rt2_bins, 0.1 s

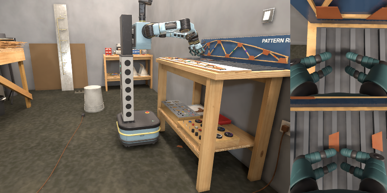R 633 -99 890, 42 0 -91, 0 -100 1, 8, tips 19 -12 109, 19 12 109, -19 12 109, -19 -12 109. L 681 91 884, 42 0 -91, 1 -100 0, 28, tips 19 22 109, 19 -22 109, -19 -22 109, -19 22 109. Base. Camera -341 -1741 998, 23 93 -28, 97 -24 0

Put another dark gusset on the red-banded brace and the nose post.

0 128 127 128 128 128 128 237 128 128 128 128 128 128 128 128 128 128 128 128 128 127 128 128 128 128 192 128 128 128 128 128 128 128 128 128 128 128 128 129 115 128
